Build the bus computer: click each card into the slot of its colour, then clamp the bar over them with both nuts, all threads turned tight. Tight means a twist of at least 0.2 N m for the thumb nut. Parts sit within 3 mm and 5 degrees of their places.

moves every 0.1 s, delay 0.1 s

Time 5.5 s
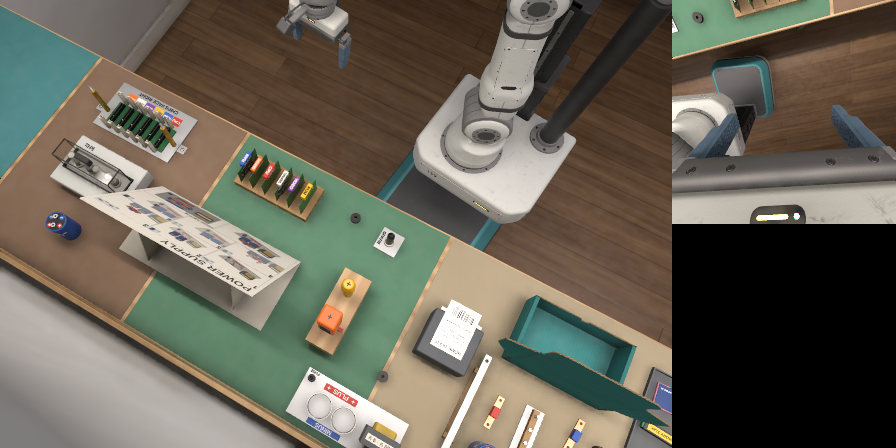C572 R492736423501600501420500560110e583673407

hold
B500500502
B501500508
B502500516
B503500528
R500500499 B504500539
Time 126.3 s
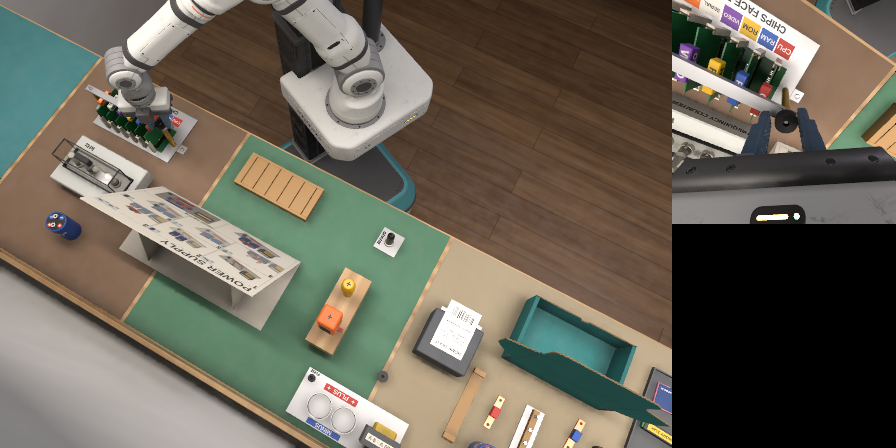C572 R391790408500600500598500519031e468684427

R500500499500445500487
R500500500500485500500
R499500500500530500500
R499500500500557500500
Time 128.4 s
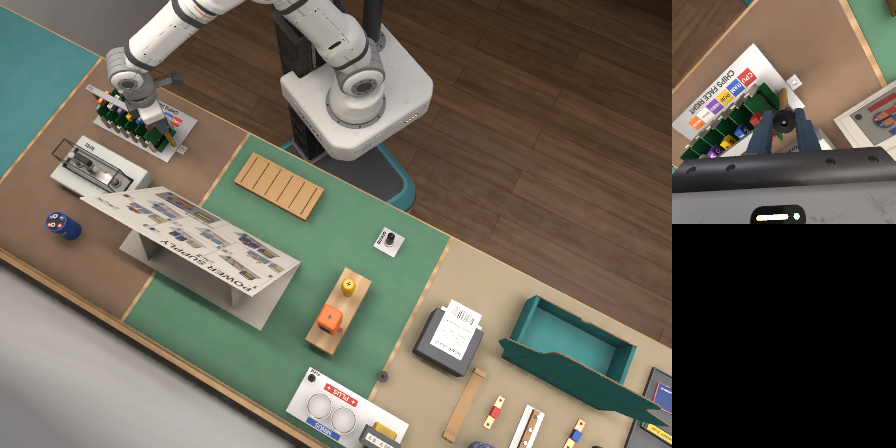C572 R392790408500600500545500411024e468684427

hold
R496500501500502501515
hold
hold
hold
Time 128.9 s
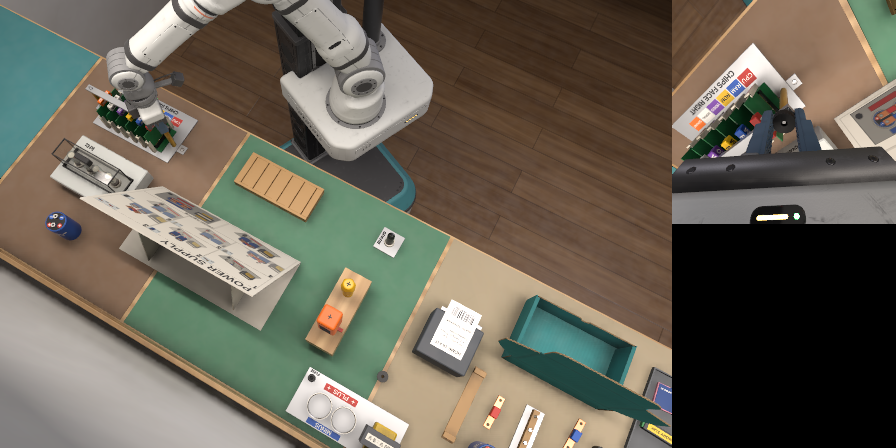C572 R391790408500600500544500410027e468684427

hold
hold
hold
hold
R500488500
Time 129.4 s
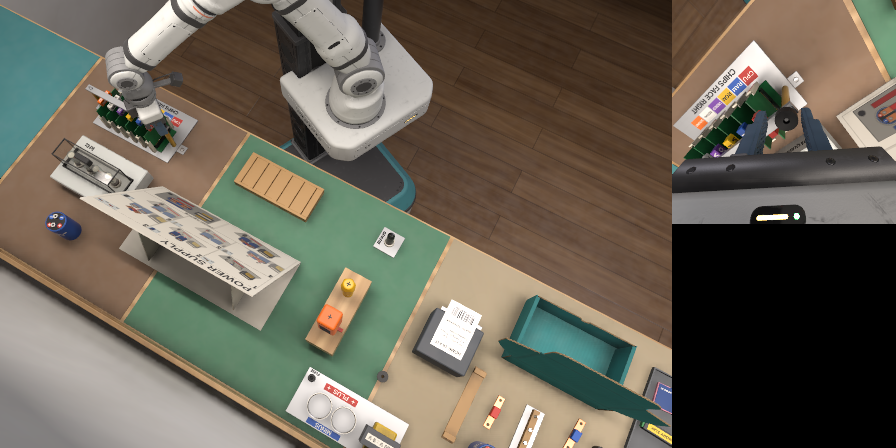C572 R391791408499600500543500410039e468684427

R500475499
R501457499
R502447498
R507441493
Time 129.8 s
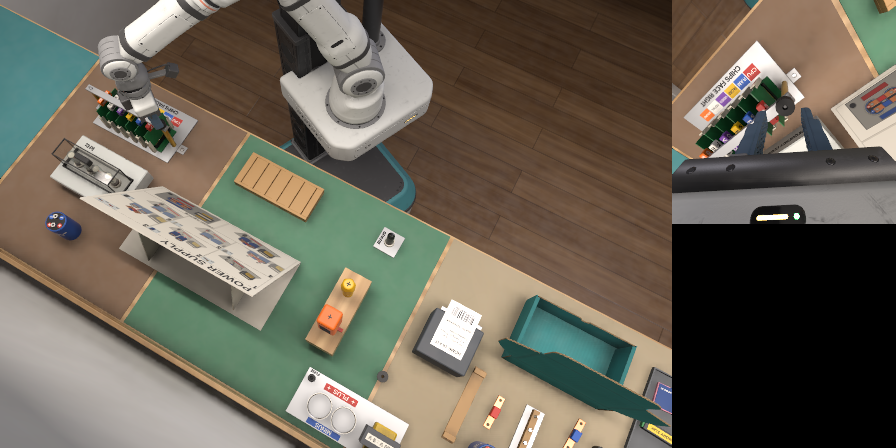C572 R391779408499600500543500410039e472682428

R515444484500498499500
R528456469500492499500
R539471457500484500500
R544485452500470500500
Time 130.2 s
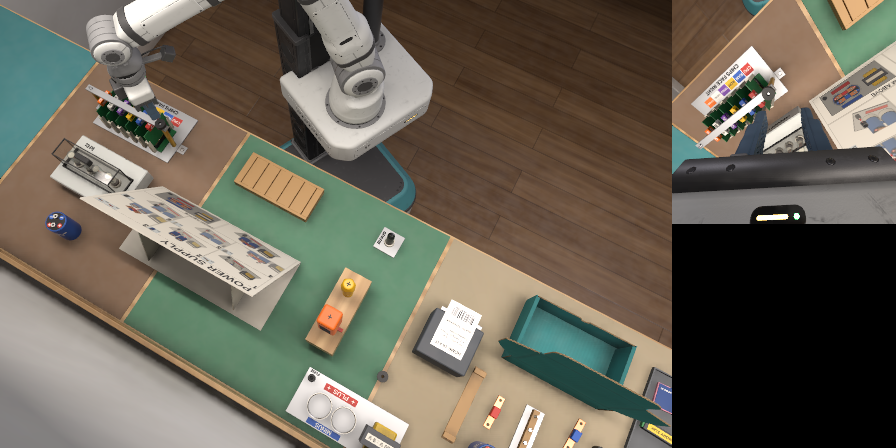C572 R398759399500600500549500413039e482678428

R543494453500457500500
R538500458500449499500
R535501461500447499500
R533501464500447499500
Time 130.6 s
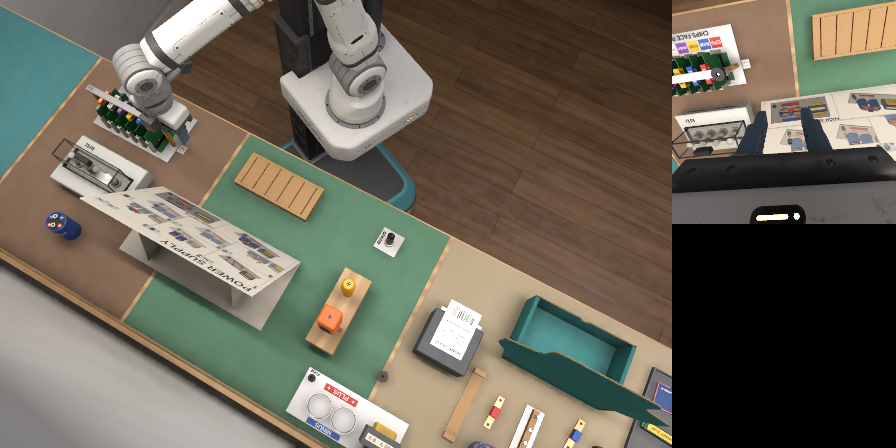C572 R415756382500600500589501455039e492675427

R532500464499447500500
R532500465499447500500
R533500465499447500500
R532501465500447500500
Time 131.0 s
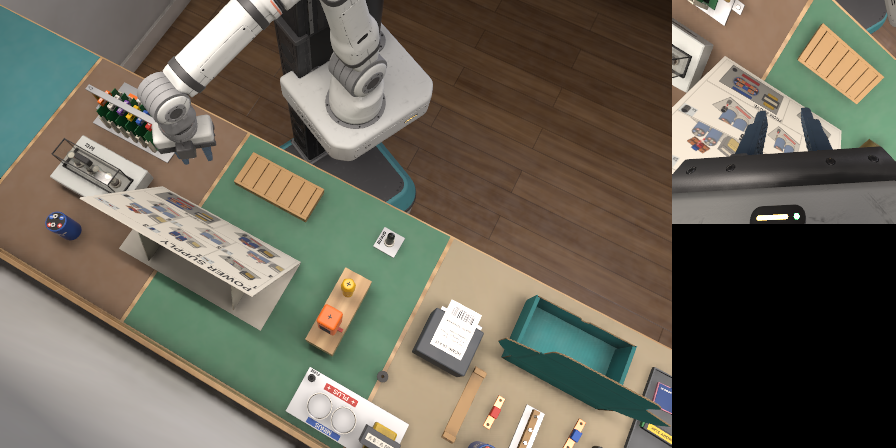C572 R428756367500600500596500526039e497675425

R532500464500447500500
R532500465500447500500
R532500465500447500500
R532500465500447500500
